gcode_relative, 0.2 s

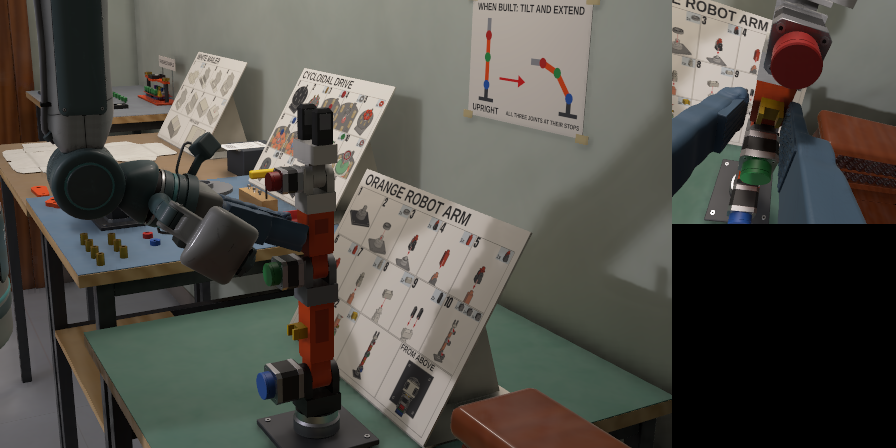R 459 -347 277, 93 -8 -35, -8 -100 1, 32. Base. Camera 56 -1235 567, 44 85 -27, 89 -46 0

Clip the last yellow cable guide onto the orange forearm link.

G91 G1 X0.0 Y-0.8 Z-0.4
